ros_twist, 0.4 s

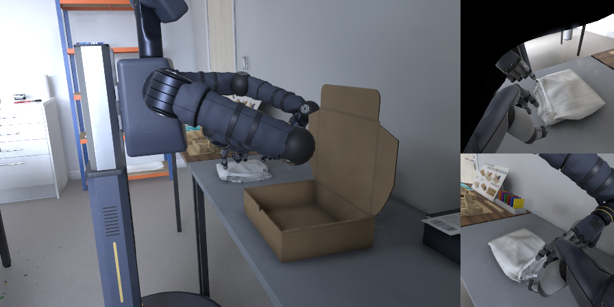R 303 56 79, 1 42 -91, 92 36 18, 25, tips 15 19 124, 15 75 126, 7 43 74, -10 41 66, -21 39 60. L 452 54 82, 1 42 -91, 100 6 4, 26, tips 15 -19 124, 15 -75 125, 7 -44 74, -10 -40 66, -22 -39 60. Base. Camera -38 -1119 433, 27 93 -25, 96 -28 -4

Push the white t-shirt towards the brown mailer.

right_twist: {linear: {x: -0.001, y: 0.003, z: 0.003}, angular: {x: -0.02, y: -0.03, z: 0.09}}
right_gripper: {position: 0.025}
right_thumb: {thumb_x: 0.000, thumb_y: 0.000, thumb_z: 0.000}
right_index: {index_x: -0.003, index_y: -0.003, index_z: 0.000}
right_middle: {middle_x: 0.000, middle_y: 0.000, middle_z: 0.000}
right_ring: {ring_x: 0.000, ring_y: 0.000, ring_z: 0.000}
right_little: {little_x: 0.000, little_y: 0.000, little_z: 0.000}
left_twist: {linear: {x: 0.001, y: 0.002, z: 0.000}, angular: {x: -0.04, y: -0.03, z: 0.12}}
left_gripper: {position: 0.026}
left_thumb: {thumb_x: 0.000, thumb_y: -0.003, thumb_z: 0.000}
left_index: {index_x: 0.000, index_y: 0.000, index_z: 0.000}
left_middle: {middle_x: 0.000, middle_y: 0.000, middle_z: 0.000}
left_ring: {ring_x: 0.000, ring_y: 0.000, ring_z: 0.000}
left_little: {little_x: 0.000, little_y: 0.000, little_z: 0.000}
cmd_vel: {linear: {x: 0.000, y: 0.000}, angular: {z: 0.000}}
